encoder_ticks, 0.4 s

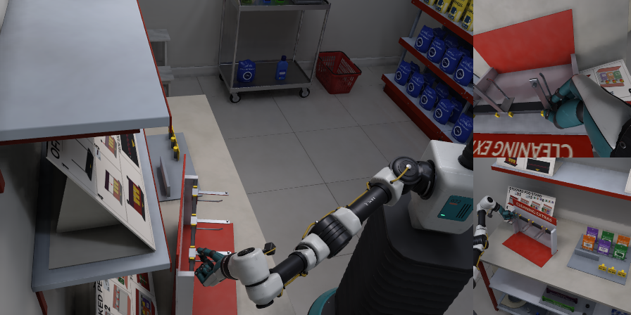R joints 72 41 31 -30 -97 -91, 371 -752 239, -61 -77 -17, 22 4 -97, 0, tips 17 38 124, 19 51 125, 6 45 63, -10 43 56, -22 42 51. Torso joints 316. Base. Camera 1103 -645 1226, -76 -4 -65, -14 99 10
2868,2515,2399,1708,948,1015,0,17,38,124,19,51,125,6,45,63,-10,43,56,-22,42,51,316,0,0,2048

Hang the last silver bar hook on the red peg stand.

2866,2514,2397,1709,950,1019,0,17,50,120,19,38,120,6,45,63,-11,42,56,-21,42,51,316,0,0,2048
